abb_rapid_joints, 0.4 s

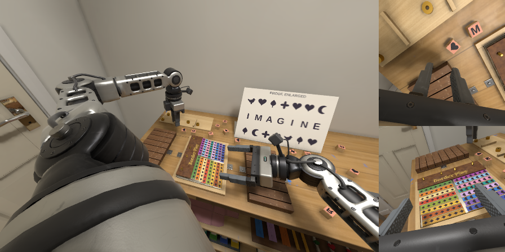R joints 64 1 -82 72 -51 56 -77, 335 219 85, -50 79 -34, 84 54 0, 110. L joints 109 101 -109 104 86 -91 -4, 302 524 74, 0 0 -100, -11 -99 0, 32. Torso joints 408. Base. Head 57 38. Camera 87 72 433, 43 66 -62, 84 -54 0
T_ROB_R: MoveAbsJ [64.0,1.0,-81.7,71.5,-50.8,55.5,-77.2], vmax, fine, tool0;
T_ROB_R: g_MoveTo 110.0;
T_ROB_L: MoveAbsJ [109.3,101.4,-109.4,103.7,86.1,-90.8,-3.6], vmax, fine, tool0;
T_ROB_L: g_MoveTo 31.7;
Set_torso [407.6];
Set_base [0.0,0.0,0.0];
Set_head [57.0,38.0];

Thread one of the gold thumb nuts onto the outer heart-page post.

T_ROB_R: MoveAbsJ [64.0,0.9,-81.6,71.4,-50.8,55.6,-77.2], vmax, fine, tool0;
T_ROB_L: MoveAbsJ [107.0,97.0,-108.8,86.9,87.8,-88.0,-33.5], vmax, fine, tool0;
